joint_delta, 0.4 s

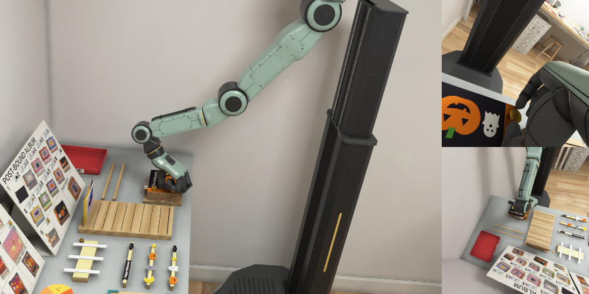R joints 0 30 38 12 -105 -163, 493 22 51, -2 1 -100, -95 31 3, 13, tips 22 33 129, 23 79 130, 8 52 90, -14 49 80. Torso joints 804. Base. Camera 508 1598 1071, -10 -88 -46, -99 4 12

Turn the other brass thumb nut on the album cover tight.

R498502496498501503497t500503500i500497500m500500499r500500500 B500500500
